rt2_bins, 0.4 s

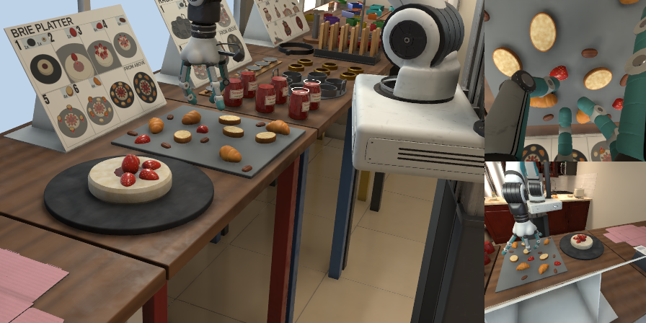R 520 -261 960, 0 2 -100, 96 29 1, 34, tips 0 -25 147, 111 -36 131, 15 20 146, -15 20 147, -113 -37 129. Camera 211 1123 1413, 13 -91 -40, -99 -16 4

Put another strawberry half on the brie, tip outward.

0 126 124 126 126 128 126 199 128 128 128 128 128 128 128 128 128 128 128 128 128 128 128
